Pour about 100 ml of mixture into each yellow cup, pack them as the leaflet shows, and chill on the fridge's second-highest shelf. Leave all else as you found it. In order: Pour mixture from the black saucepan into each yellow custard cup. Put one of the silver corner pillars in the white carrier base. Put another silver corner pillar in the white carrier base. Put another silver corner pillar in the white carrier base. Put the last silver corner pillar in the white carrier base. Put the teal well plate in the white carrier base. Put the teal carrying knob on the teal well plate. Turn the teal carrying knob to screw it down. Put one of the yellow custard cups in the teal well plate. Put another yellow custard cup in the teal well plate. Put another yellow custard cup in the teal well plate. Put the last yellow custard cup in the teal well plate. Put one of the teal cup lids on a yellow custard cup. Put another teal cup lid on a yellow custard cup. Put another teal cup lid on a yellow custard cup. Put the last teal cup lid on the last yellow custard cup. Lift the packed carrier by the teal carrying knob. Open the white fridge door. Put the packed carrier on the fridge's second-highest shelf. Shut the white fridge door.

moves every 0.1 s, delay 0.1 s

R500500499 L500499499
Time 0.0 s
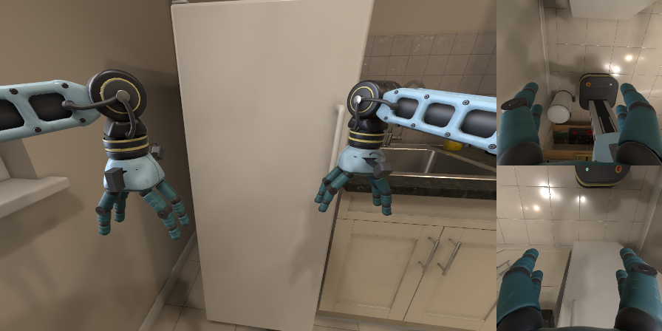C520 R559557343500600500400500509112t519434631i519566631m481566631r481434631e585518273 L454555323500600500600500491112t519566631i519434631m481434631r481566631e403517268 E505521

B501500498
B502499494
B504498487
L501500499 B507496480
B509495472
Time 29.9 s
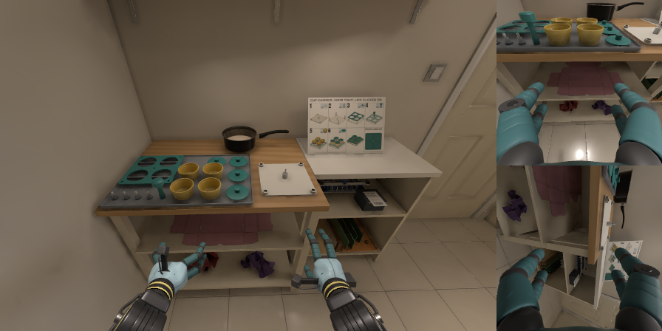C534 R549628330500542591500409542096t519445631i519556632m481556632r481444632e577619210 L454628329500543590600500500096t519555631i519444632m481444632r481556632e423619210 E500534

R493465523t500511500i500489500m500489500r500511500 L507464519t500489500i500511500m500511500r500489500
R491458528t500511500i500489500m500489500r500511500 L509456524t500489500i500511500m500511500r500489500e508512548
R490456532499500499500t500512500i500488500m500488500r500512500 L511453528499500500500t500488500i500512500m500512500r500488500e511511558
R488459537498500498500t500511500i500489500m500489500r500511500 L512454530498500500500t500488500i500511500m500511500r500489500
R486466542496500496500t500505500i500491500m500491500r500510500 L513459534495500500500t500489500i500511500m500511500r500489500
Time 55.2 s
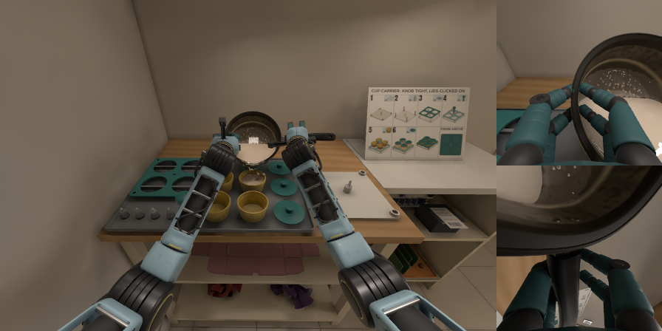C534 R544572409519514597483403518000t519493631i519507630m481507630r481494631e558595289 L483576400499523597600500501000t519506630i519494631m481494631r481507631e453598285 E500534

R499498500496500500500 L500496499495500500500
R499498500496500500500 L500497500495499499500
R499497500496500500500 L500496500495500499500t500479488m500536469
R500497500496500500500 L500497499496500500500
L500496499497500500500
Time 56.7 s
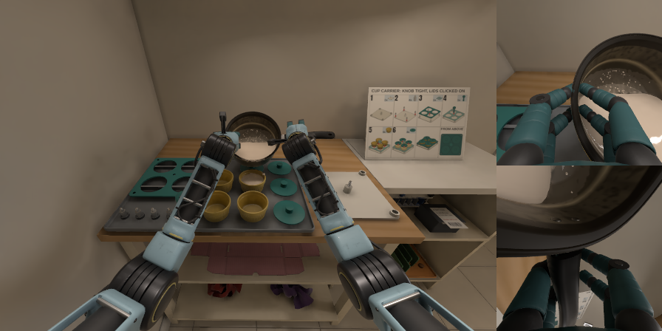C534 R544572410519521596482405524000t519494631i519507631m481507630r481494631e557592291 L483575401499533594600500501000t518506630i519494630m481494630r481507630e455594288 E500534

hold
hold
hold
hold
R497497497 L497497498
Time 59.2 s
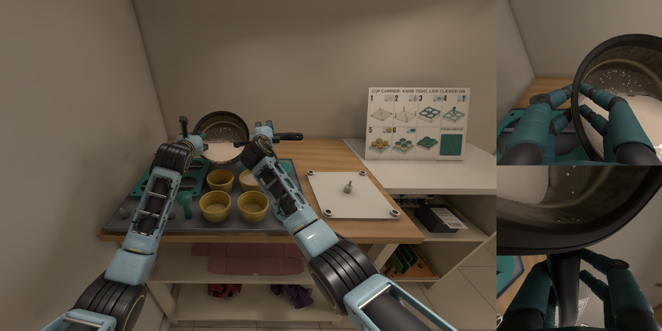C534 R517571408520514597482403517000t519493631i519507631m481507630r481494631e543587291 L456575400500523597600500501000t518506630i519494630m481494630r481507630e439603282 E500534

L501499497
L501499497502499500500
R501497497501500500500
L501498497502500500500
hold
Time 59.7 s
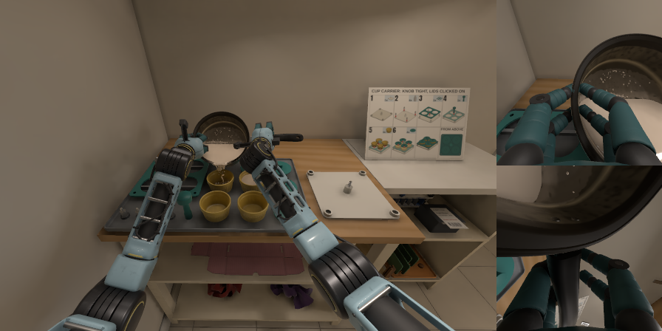C534 R517572408520512597483403515000t519493631i519507631m481507630r481494631e544588291 L456576400499520598600500501000t518506630i519494630m481494630r481507630e440604281 E500534

R500498497500500501500
L501497498501500500500
R500497497r500503498
R501497497501500501500 L501497498502500500500
R501497497
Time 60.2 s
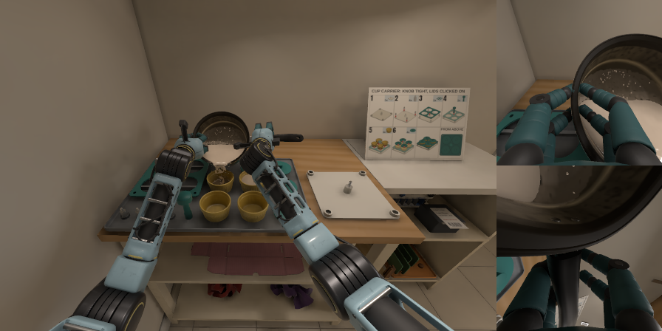C534 R517572408520511597483403515000t519493631i519507631m481507630r481494630e544588290 L456576400499519598600500501000t518506630i519494630m481494630r481506630e440604281 E500534

hold
Rr500503499 L501497497
R500497497 L501497497501500500500
hold
hold
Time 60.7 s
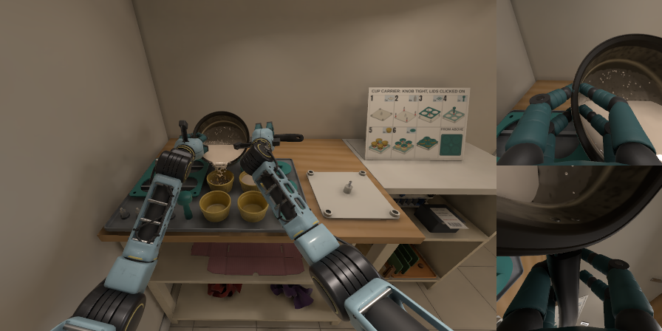C534 R517571408519510598483402513000t519493631i519507631m481507630r481493630e544588290 L456576399499518598600500501000t518506630i519494630m481494630r481506630e439604281 E500534

L501498498501500500500
hold
hold
hold
R501498497
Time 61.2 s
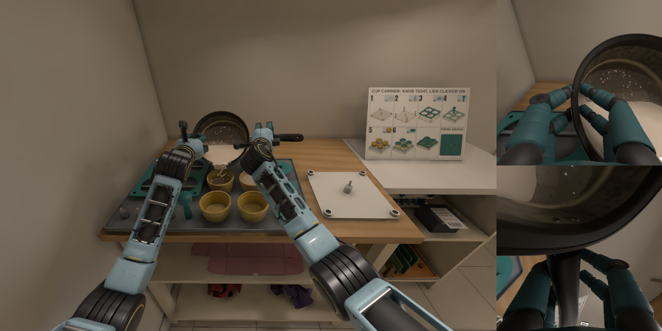C534 R517571408519510598483402513000t519493631i519507631m481507630r481493630e544588290 L456576399499517599600499501000t518506630i519494630m481494630r481506630e439604281 E500534

R501498497501501500500 L501497498501500500500
hold
L501497497502500500500
R500497497500500501500
hold
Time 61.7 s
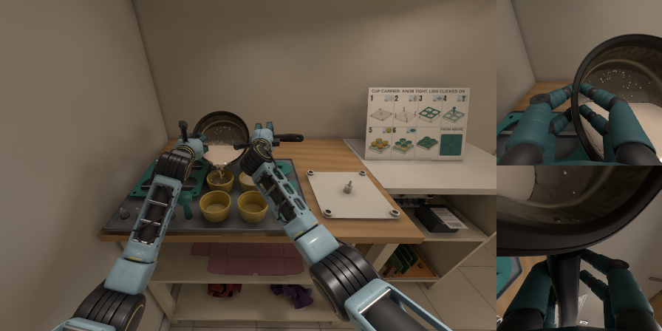C534 R517571408520509598482402512000t519494631i519507631m481507630r481493630e544589290 L456576399500516599600499501000t518506630i519494630m481494630r481506630e439605280 E500534

R500497497500500501500
L501497498502500500500
R501497497r500504498
R501497497501500501500m500496498
L501497497
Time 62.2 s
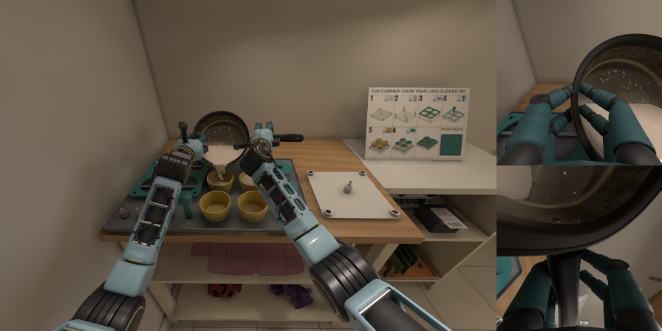C534 R517571407520509598483402512000t519493631i519507631m481507630r481493630e544589290 L456576399499515599600500501000t518506630i519494630m481494630r481506630e439605280 E500534

Rr500504499 L501497497501499500500
R500497497m500496499
hold
L501498498501500500500
hold
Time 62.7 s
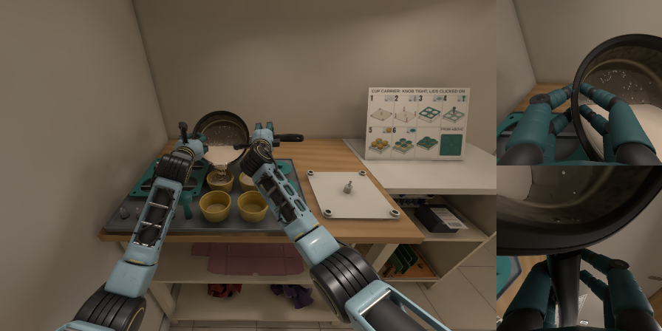C534 R517571407520508598483402511000t519494631i519507631m481507631r481494631e544589290 L456575399499514599600500501000t518506630i519494630m481494630r481506630e440605280 E500534

hold
hold
hold
hold
hold
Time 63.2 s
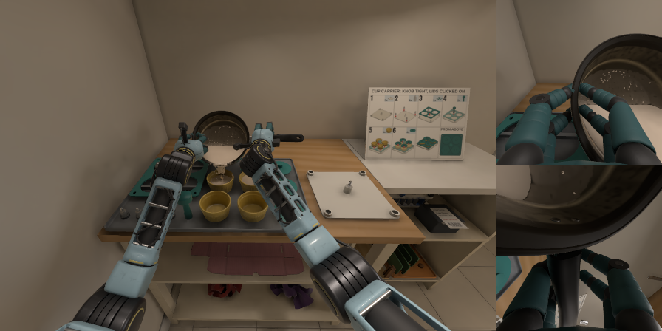C534 R517571407520508598483402511000t519493631i519507631m481506631r481493631e544589290 L456575399499514599600499501000t518506630i519494630m481494630r481506630e440606280 E500534

Rm500497498
L501497498
Rr500503498
L501497499500500500500
R501498499498500500500 L501498499499500500500
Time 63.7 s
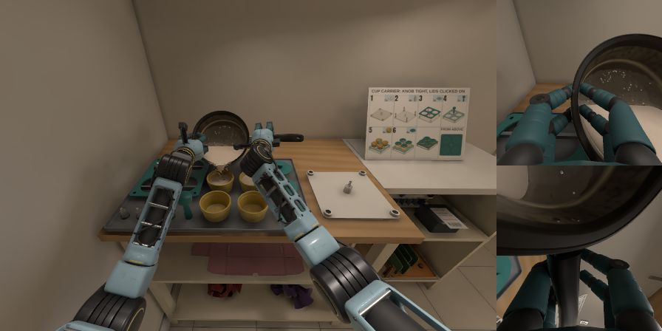C534 R517571407520508598483402511000t519493631i519507631m481507630r481494630e544589290 L456575399499514599600499501000t518506630i519494630m481494630r481506630e440605280 E500534

R501499500497500500500 L501498500497500500500
R501500501496500500500 L501499500495500500500
R500501501496500501500 L501499500494500500500
R500502501495500500500 L501500500494500500500
R500501500 L501499500495500500500
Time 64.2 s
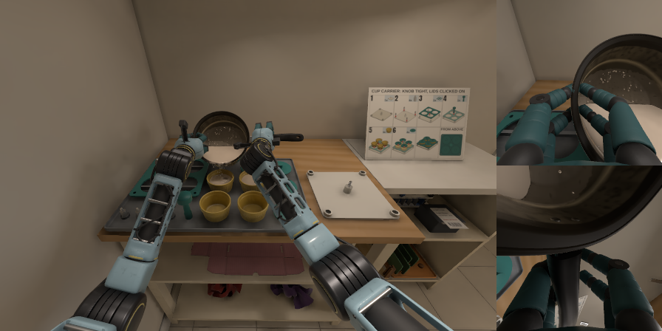C534 R517572408519511598482403514000t519493631i519507631m481507630r481493630e544588291 L456576400499519598600499501000t518506630i519494630m481494630r481506630e440604281 E500534

R501500500497500500500 L501499500497500500500
hold
hold
hold
hold
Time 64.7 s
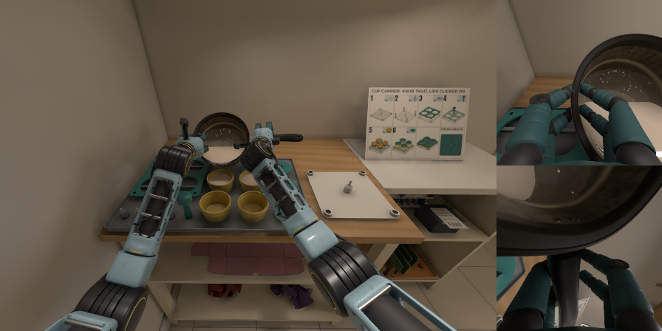C534 R517573409519514597482403518000t519493631i519507631m481507630r481493630e543587291 L456577400499524597600500501000t518506630i519494630m481494630r481506630e440602283 E500534

hold
hold
hold
hold
hold
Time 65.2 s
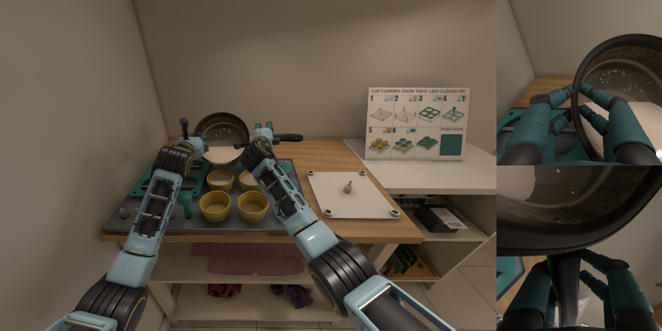C534 R517573409519514597482403518000t519494631i519507631m481507630r481493630e543587291 L456577400499524597600500501000t518506630i519494630m481494630r481506630e440602283 E500534

R500497497 L501496497
R500492495 L501492495
R500487492 L501487492e496497503
R501484487 L501484488
R501483482 L501483483
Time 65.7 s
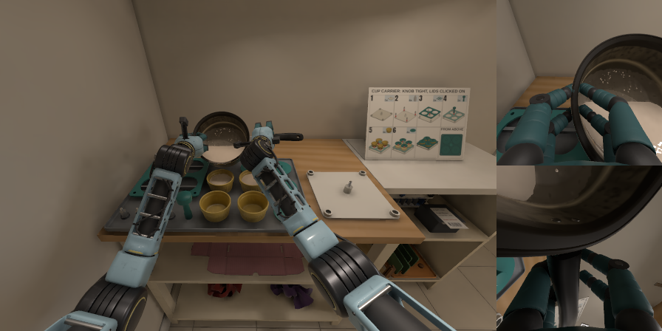C534 R517571408519514597482403518000t519493631i519507631m481507630r481493630e543587291 L456574399499524597600500501000t518506630i519494630m481494630r481506630e439602283 E500534

R501485478 L501485478
R501488474499501501500 L501488474
R501492471e504514492 L501492472
R500496469 L501495470
R500498469 L501498469
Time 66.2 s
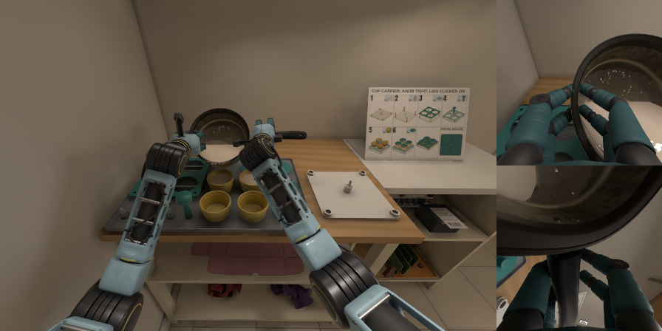C534 R517566398519515597482403518000t519494631i519507631m481507630r481493630e545594287 L456570390499524597600499501000t518506630i519494630m481494630r481506630e438606279 E500534

R500498469 L501499468
R500498470 L501499470
R500498471 L501498471t501479489i499537469m499536471r499463469
R500499474 L501498475e495508490
R501499477 L501498478
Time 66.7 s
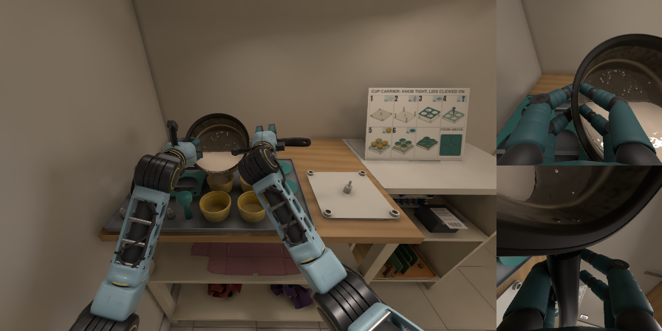C534 R517566386519515597482403518000t519493631i519507631m481507630r481493630e546601282 L456570378499524597600499501000t518506631i519494630m481494630r481506630e437611273 E500534

R500499483 L501499483
R500498487 L501499487
R500498491502501500500 L501498491502500500500
R500497493504501501500 L501498494505500500500
R501495493506501501500 L501497495508500500500
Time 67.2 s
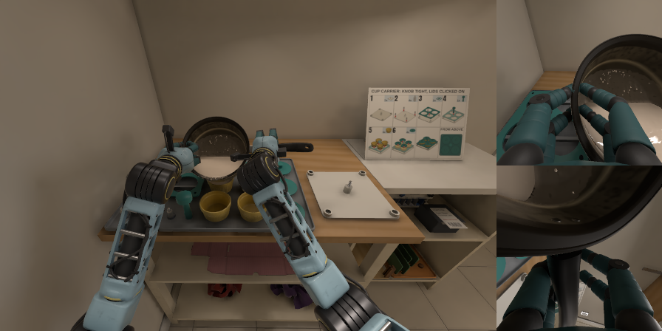C534 R517566381519514597482403517000t519493631i519507631m481507630r481493630e547604280 L456570372499523597600500501000t519507631i519494630m481494630r481506630e436613270 E500534

R501495493506500501500 L501497495509500500500
R501496493505500501500 L501498495508500500500
R501497495504500501500 L501498495507500500500
R501498496 L501499496
R500499497502501501500 L501499497503500500500
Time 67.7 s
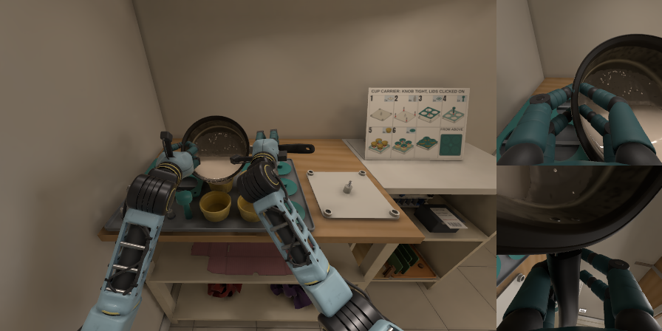C534 R517565379519506598483402510000t519494631i519507631m481507630r481493630e548606278 L456569371499512599600499501000t519507631i519494630m481494630r481506630e435616266 E500534

L501499498502500500500
L501499498502500500500
R500498497
R500498497500500500500 L501498497502500500500
R501498497501500500500r500504499
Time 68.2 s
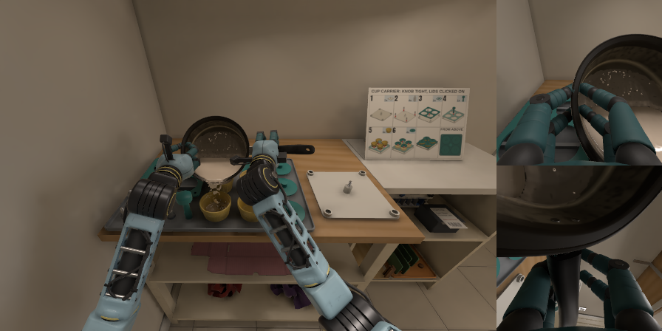C534 R517565378520505598484402508000t519493631i519507631m481507630r481493630e548606278 L456570371499510600600499501000t519507631i519494630m481494630r481506630e435617264 E500534

L501498497502500500500
Ri500497498
R500498497
L501498498502499500500
R500498497501500501500
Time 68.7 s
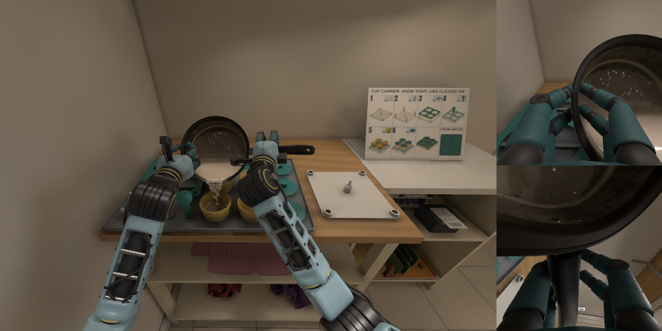C534 R517565378520504598483402507000t519494631i519507630m481507630r481494630e549607278 L456570370499508600600499501000t519507631i519494630m481494630r481506630e435617264 E500534

L501498498502500500500
hold
L501498498
hold
hold
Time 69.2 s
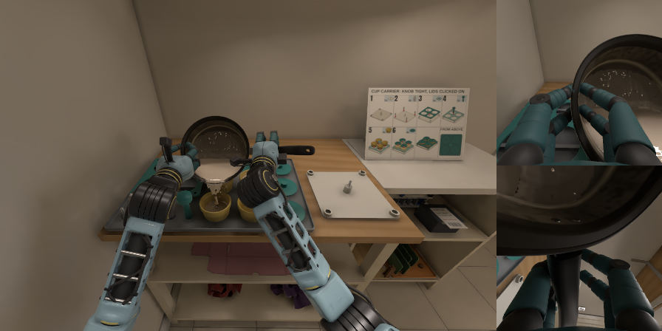C534 R517565378520503598483402506000t519494631i519507630m481507630r481494630e549607277 L456570370499507600600499501000t519507631i519494630m481494630r481506630e435617263 E500534

Ri500496499
hold
L501498498501500500500
R500498497500501501500
R500498497501501501500 L501498498502500500500
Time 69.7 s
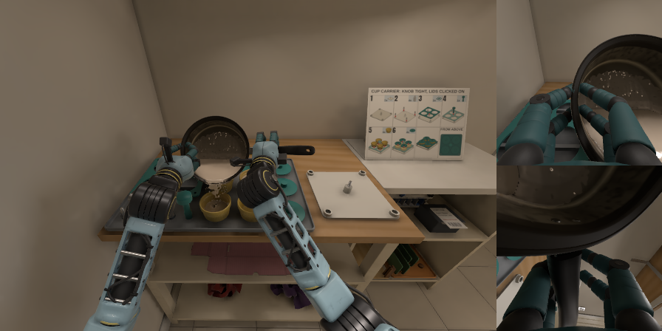C534 R517565378520503598483402506000t519494631i519507631m481507630r481494630e549607277 L456570370499507600600499501000t519507631i519494630m481494630r481506630e435617263 E500534

Rr500503499 L501498498
L501498497502500500500
hold
R501498497500500500500 L501498497502500500500
R501498497501500500500
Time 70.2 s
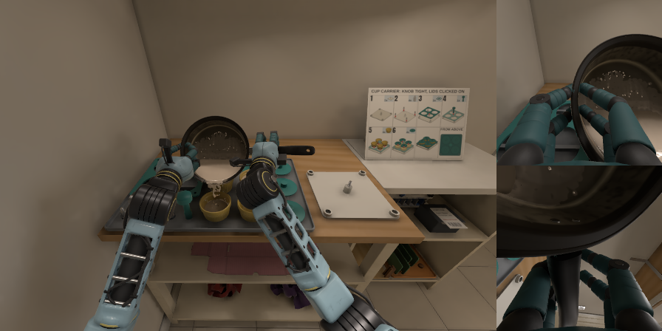C534 R517565378520502598484401505000t519494631i519507631m481507630r481494631e549607277 L456569370499505600600499501000t519507631i519494630m481494630r481506630e435618262 E500534

L501499498502500500500
R500499497
L501498498502499500500
R500498497501500501500
L501498498502500500500
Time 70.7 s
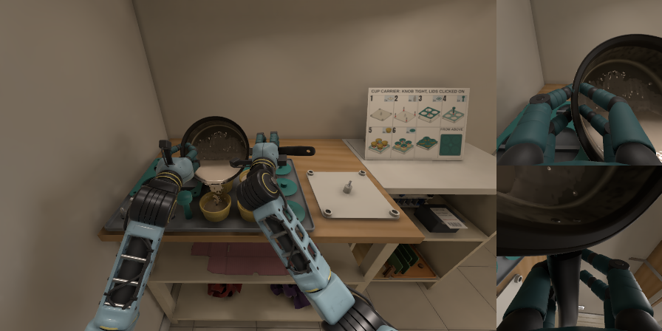C534 R517565377520500598483401504000t519494631i519507631m481507630r481494631e549608277 L456570370499503600600499501000t519507631i519494630m481494630r481506630e435618261 E500534

L501498498
hold
L501498498
hold
hold
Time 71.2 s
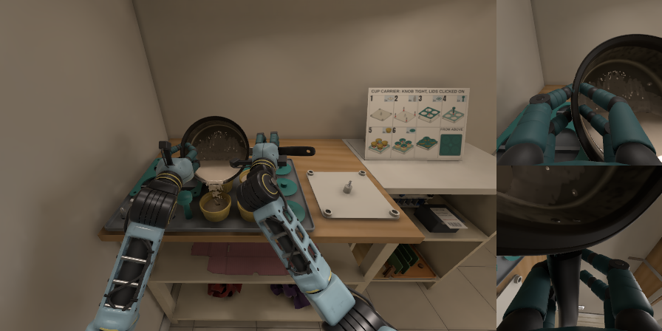C534 R517565377520499598484401503000t519494631i519507631m481507630r481494631e550608277 L456570369499502600600499501000t519507631i519494630m481494630r481506630e435619261 E500534

hold
hold
hold
hold
hold
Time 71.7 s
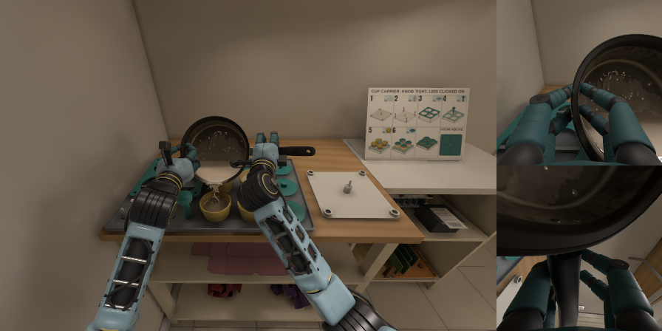C534 R517565377520499598484401503000t519494631i519507631m481507630r481494631e550608277 L456570369499502600600499501000t519507631i519494630m481494630r481506630e435619261 E500534

hold
hold
L501497498
L501497499
R500498499499501501500 L501497499499500500500
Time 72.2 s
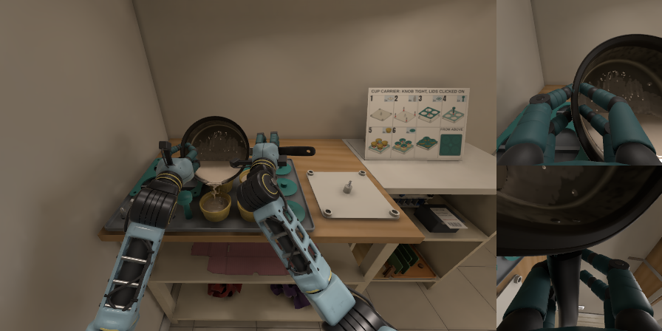C534 R517565377520499598484401503000t519494631i519507631m481507630r481494631e550608277 L456569369499502600600499501000t519507631i519494630m481494630r481506630e435619261 E500534

R500498500497501501500 L501498500497500500500t501478488i499537469m499536472r499463469
R500499502496500500500 L501498501495500500500
R500499502495500500500 L501498501494500500500
R500500503495500500500 L501498501494500500500
R500499502496500500500 L501498501495499500500
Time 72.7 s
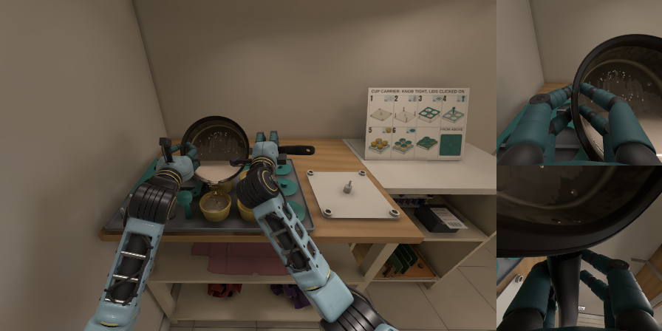C534 R517565378520503598483402506000t519494631i519507631m481507630r481494631e549607277 L456569370500507600600499500000t519507631i519494630m481494630r481506630e435617263 E500534

R500499501496500501500 L501499501496499500500e499495508
hold
L501498499499500500500
L501498498
hold
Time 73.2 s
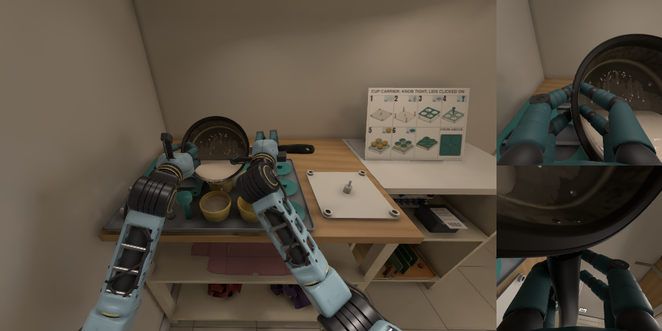C534 R517566379520507598483402511000t519494631i519507631m481507630r481494631e548606278 L456570371499513599600500501000t519506631i519494630m481494630r481506630e435616266 E500534

hold
hold
hold
hold
hold
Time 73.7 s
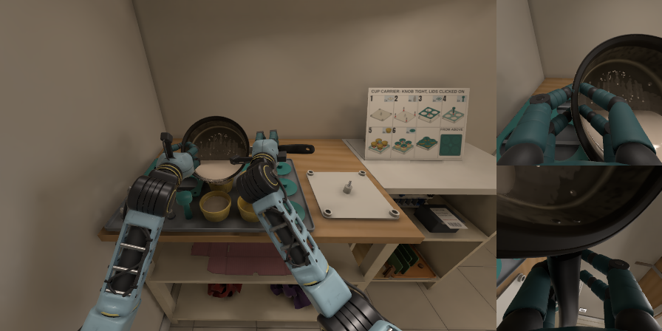C534 R517565379520507598483402511000t519494631i519507631m481507630r481494631e548606278 L456570371499513599600500501000t519506631i519494630m481494630r481506630e435616266 E500534

hold
R503498498r500504498 L504498499
R507498498 L507498499
R513498498 L514498498
R519499498m500496499 L520499498
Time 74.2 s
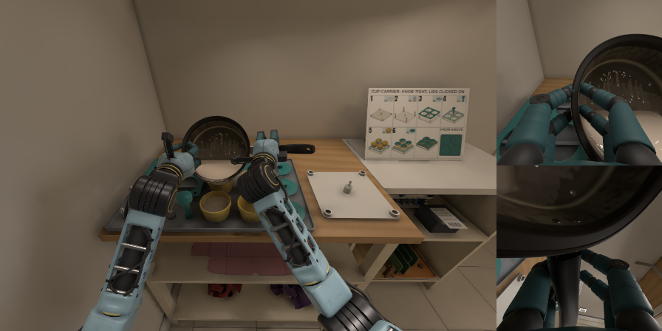C534 R518565379520507598483402511000t519494631i519507631m481507630r481494630e549606278 L457570371499513599600500501000t519506631i519494630m481494630r481506630e436616266 E500534

R525498498e516504500 L526498498
R529498498r500503499 L530498498
R532497498 L532498498
R533498498 L534498498
R533498498 L534498498e518496504
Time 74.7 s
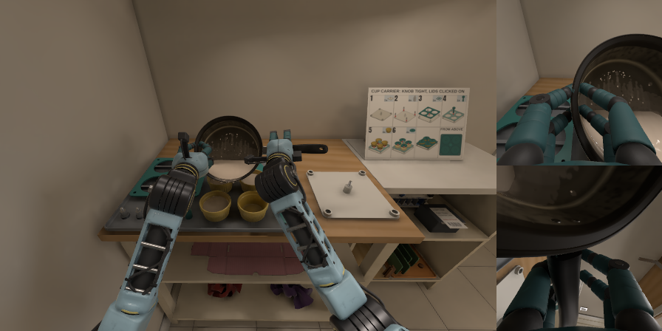C534 R528565379520507598483402511000t519494631i519507631m481507631r481494630e554608278 L467569371499513599600500501000t519506631i519494630m481494630r481506630e442615268 E500534

R532498498 L532498498
R529498498 L529498498
R525498498 L525499498
R519498498 L520499498
R513498498 L513499498
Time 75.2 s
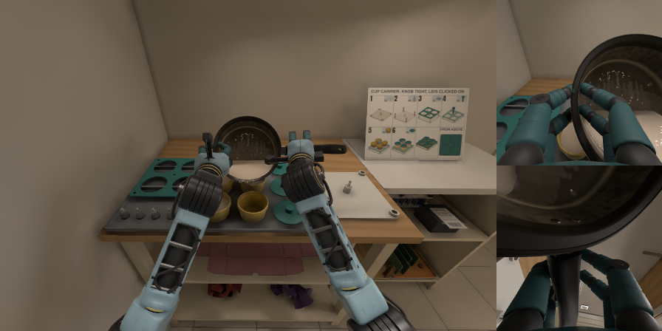C534 R540566379520508598483402511000t519494631i519507631m481507631r481493631e562610276 L480570371499513599600500501000t519506631i519494630m481494630r481506630e450614269 E500534

R507498497502500500500 L507498497503500500500
R502497495504501500500 L503498496505500500500
R500496493505501501500 L501498495508500500500
R499496492506501501500 L500498494510500500500
R499496492506500501500 L500498494509500500500
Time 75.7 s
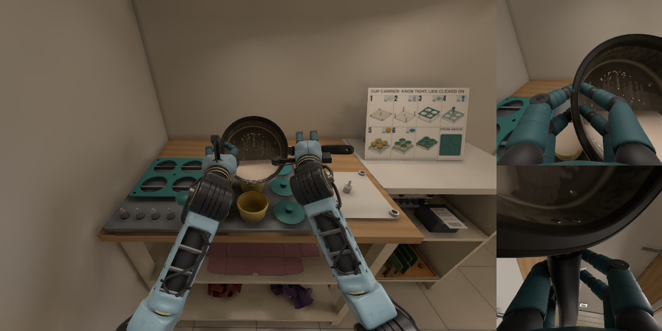C534 R544565378520503598484402507000t519494631i519507631m481507631r481493631e564612273 L483570370499508600600500501000t519506631i519494630m481494630r481506630e451615267 E500534

R499498494505500501500 L500499494508501500500
R500499495504501501500 L500499496506500500500
Ri500497498 L500500497504500500500
R499499497 L500500498503500500500
R499499497501500500500
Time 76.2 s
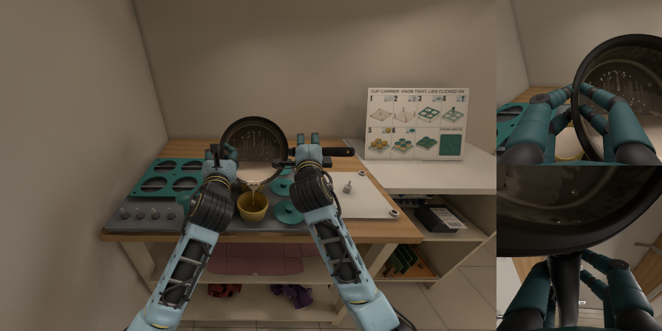C534 R544565376521497598484401500000t519494631i519507630m481507631r481493631e565613271 L483570369499499600600500501000t519506631i519494630m481494630r481506630e449617264 E500534

L500499497502500500500
R499499497501500501500 L500499497502500500500
R500498497501500501500
L500499498502500500500
R499498497
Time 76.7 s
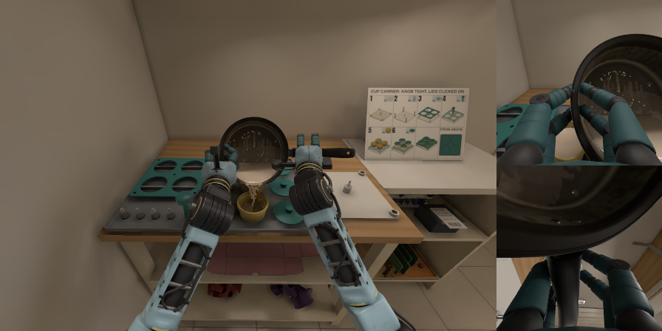C534 R544565376520496598484401499000t519494631i519507630m481507631r481493631e565614270 L483570369499497600600500501000t519506631i519494630m481494630r481506630e449618263 E500534

R499498497501501501500 L500499498502500500500
L499499498502500500500
R499498497
R499499497501500500500 L500498497502499500500e497501500
Ri500496499 L500498497502499500500
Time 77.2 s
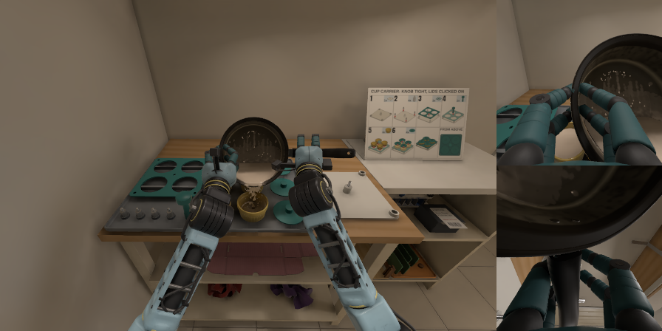C534 R544565375521494598485401498000t519494631i519507630m481507631r481493631e565614270 L483570368500495600600500500000t519506631i519494630m481494630r481506630e449618262 E500534

R500498497501500500500 L500498497503500500500
hold
hold
hold
Rm500497498
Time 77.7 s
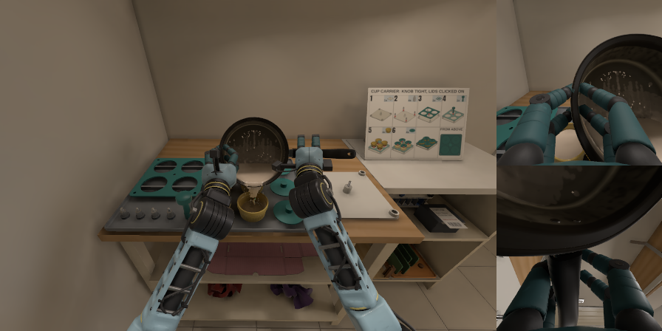C534 R544565375520493598484401496000t519494631i519507631m481507631r481493631e565615269 L483570368500492600600500500000t519506631i519494630m481494630r481506630e447618262 E500534

hold
hold
hold
R499499498501500501500 L500499498501499500500
L500499498502499500500
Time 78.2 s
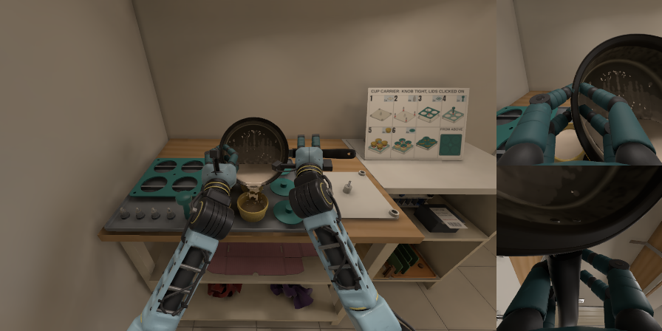C534 R544565375521493598484401496000t519494631i519507631m481507630r481494631e565615269 L483570368500492600600500500000t519506631i519494630m481494630r481506630e447618262 E500534

R500499497
L500499498502500500500
R500498497501500500500 L500498498502500500500
L500498498502500500500
R499498497501501501500 L500498498502500500500
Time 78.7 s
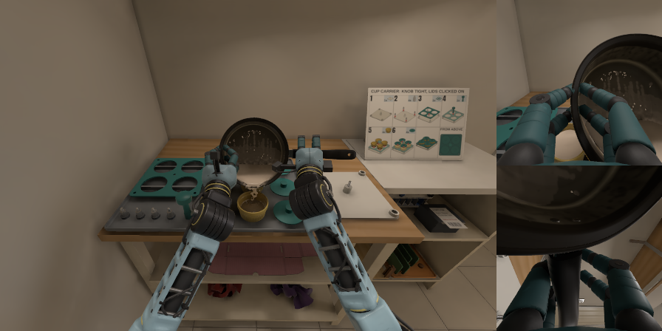C534 R544565375520492598485401495000t519494631i519507631m481507630r481494631e565615269 L483570368499491600600500501000t519506631i519494630m481494630r481506630e448619261 E500534

R499498497501501501500 L500499497502500500500
L500499497502500500500
R499498497501500500500 L500499497502500500500
L500498498503500500500
R500499497501500501500 L500498498
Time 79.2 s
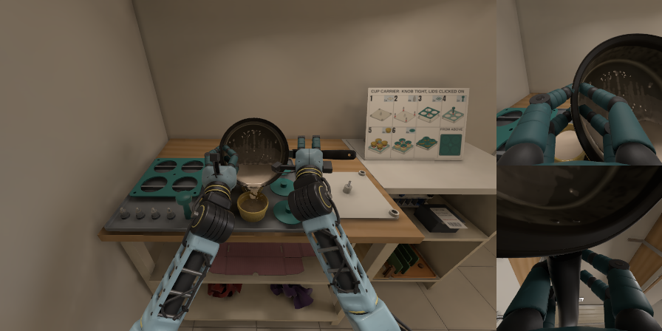C534 R544565374521490597485401493000t519494631i519507631m481507630r481494631e565615268 L483570367499488599600500501000t519506631i519494630m481494630r481506630e447619260 E500534

R500499497501500501500
L500499497502500500500
R499498497501500500500
L500499498502500500500
hold
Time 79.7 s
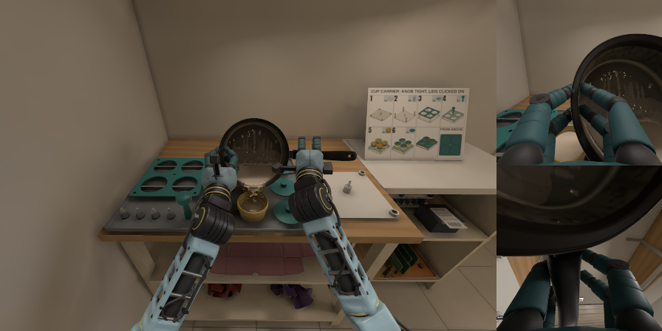C534 R544565373521488597485402492000t519494631i519507631m481507630r481494631e565616267 L483570367499486599600500501000t519506631i519494630m481494630r481506630e447620259 E500534

Rm500496499
hold
hold
hold
hold
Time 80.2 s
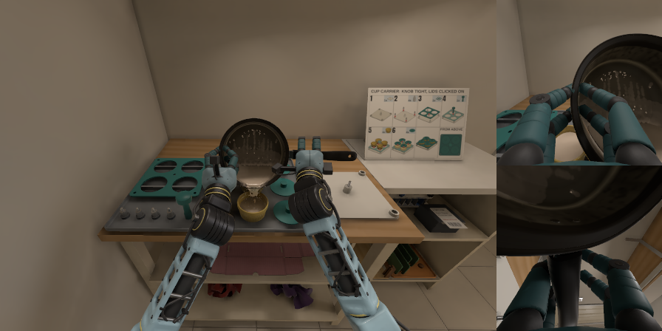C534 R544565373521488597485402491000t519494631i519507631m481507631r481494631e566616267 L483570367499485599600500501000t519506631i519494630m481494630r481506630e447620259 E500534

Lt500478487i500537467
hold
L500498498
hold
R500498499 L500497499500500500500
